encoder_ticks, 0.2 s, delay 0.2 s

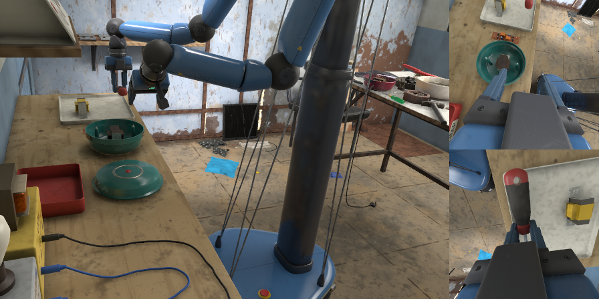R joints 30 23 68 7 -95 -123, 507 -428 893, 0 14 -99, 100 6 1, 26. L joints -11 10 92 43 -90 -74, 489 -23 984, 0 -70 -71, -100 -1 0, 71. Torso joints 803. Base. Camera 710 1100 1350, -36 -84 -41, -93 36 8
2387,2305,2825,2130,968,653,26,1918,2158,3093,2542,1022,1210,71,803,0,0,2048

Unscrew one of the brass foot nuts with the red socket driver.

2323,2278,2905,2282,862,766,0,1850,2264,3079,2514,995,1320,60,803,0,0,2048
